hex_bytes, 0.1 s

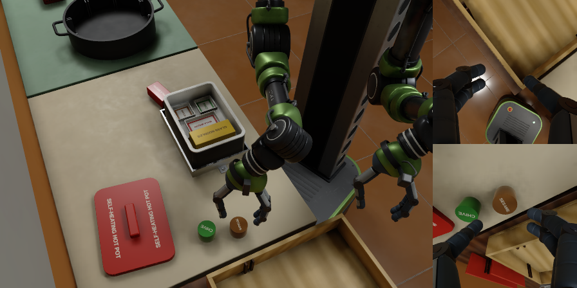R 60 865 467, -8 96 -28, 99 5 -9, 62, tips 0 -40 145, 12 39 147, -12 39 147. L 349 777 438, -13 91 -40, -95 0 30, 54, tips 0 36 146, 12 -35 147, -12 -35 147. Base. Camera 947, 0 79 62, 100 0 0

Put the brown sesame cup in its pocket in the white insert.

81A7FB86C7FF7E880282280080080080080080080080080080080080080080080091C800800800800800800800800800800800800
